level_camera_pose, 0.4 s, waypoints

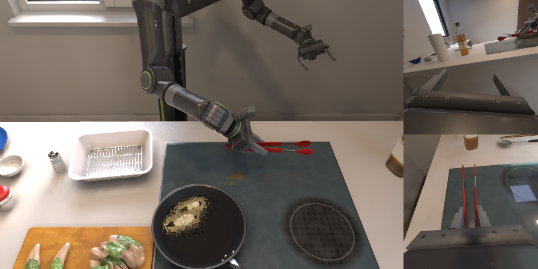R 198 763 695, 75 66 0, 2 -1 -100, 29. L 516 768 1198, 16 7 -98, -94 30 -14, 110. Camera 844, 0 71 70, 100 0 0
R549691424575566500502499400029 L629692549516507402406530486110

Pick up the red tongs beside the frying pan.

R548679419581556482511455411028 L629692550516507402406530486110
